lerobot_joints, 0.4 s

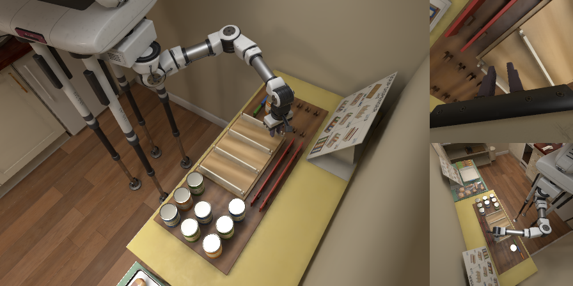R joints -48 100 95 90 81 85 -6, 796 30 117, 0 0 -100, -59 -81 0, 22. Torso joints 678. Base. Camera 905 -682 1093, -28 48 -83, 91 42 -6
{"j1.pos": -48.0, "j2.pos": 99.5, "j3.pos": 94.9, "j4.pos": 90.1, "j5.pos": 80.6, "j6.pos": 85.5, "j7.pos": -5.5, "grip.pos": 20, "t1.pos": 678.1, "forward.pos": 0.0, "left.pos": 0.0, "turn_left.pos": 0.0}

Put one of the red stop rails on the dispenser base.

{"j1.pos": -42.6, "j2.pos": 98.6, "j3.pos": 94.7, "j4.pos": 87.1, "j5.pos": 81.4, "j6.pos": 86.2, "j7.pos": 9.5, "grip.pos": 20, "t1.pos": 678.1, "forward.pos": 0.0, "left.pos": 0.0, "turn_left.pos": 0.0}
